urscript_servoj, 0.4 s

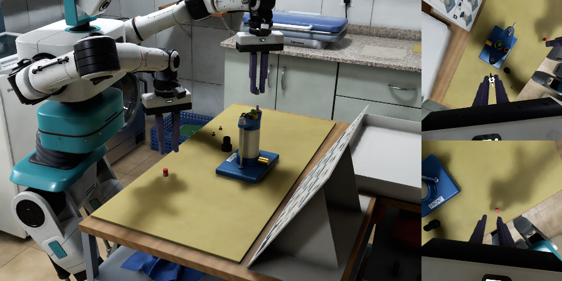R joints 116 26 -109 119 -73 73 138, 350 -75 86, 0 0 -100, -79 -61 -1, 30. L joints 114 15 -100 56 -69 100 158, 563 119 223, 0 0 -100, -89 -45 0, 16. Torso joints 321. Base. Camera 821 -1280 713, -25 87 -42, 96 28 1
servoj([2.0236, 0.4622, -1.9045, 2.0768, -1.2686, 1.2763, 2.4139]) # right
rq_move(196) # right
servoj([1.9857, 0.2564, -1.7489, 0.9860, -1.1986, 1.7383, 2.7638]) # left
rq_move(224) # left
set_torso([0.321])
set_base([0.000, 0.000, 0.0000])

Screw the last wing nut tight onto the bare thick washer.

servoj([2.0053, 0.4634, -1.9076, 2.0882, -1.2876, 1.2727, 2.3495]) # right
rq_move(197) # right
servoj([1.9827, 0.2220, -1.7516, 0.9333, -1.1976, 1.7438, 2.7840]) # left
rq_move(255) # left
